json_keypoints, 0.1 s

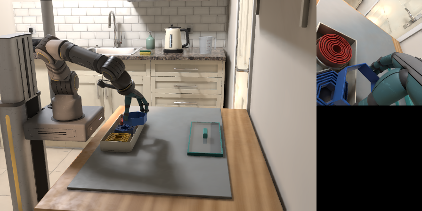R 419 -249 90, 1 -1 -100, 56 83 0, 75, tips 13 -6 105, 17 82 105, 3 83 105. Base. Camera 659 -1447 487, -12 95 -28, 99 12 -1
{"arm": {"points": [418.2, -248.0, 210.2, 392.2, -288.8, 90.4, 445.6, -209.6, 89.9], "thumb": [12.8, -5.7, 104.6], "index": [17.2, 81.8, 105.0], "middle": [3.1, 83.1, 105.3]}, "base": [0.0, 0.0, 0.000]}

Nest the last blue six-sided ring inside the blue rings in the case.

{"arm": {"points": [382.2, -250.5, 199.7, 361.3, -285.3, 79.7, 402.5, -216.0, 79.6], "thumb": [12.4, 0.9, 105.8], "index": [16.9, 75.4, 105.9], "middle": [3.1, 81.8, 105.3]}, "base": [0.0, 0.1, 0.000]}
